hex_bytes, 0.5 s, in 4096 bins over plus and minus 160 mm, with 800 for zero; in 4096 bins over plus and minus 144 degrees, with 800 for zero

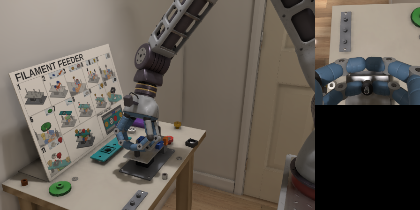R -68 414 700, -21 87 -45, -90 1 44, 0, tips 18 -8 130, 18 5 131, -18 13 130, -18 -14 131. Base. Camera 495, 0 37 93, 100 1 0

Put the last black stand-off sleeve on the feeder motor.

7FB7FB810800800800E158007678098008CC80C800870815800794819800800800
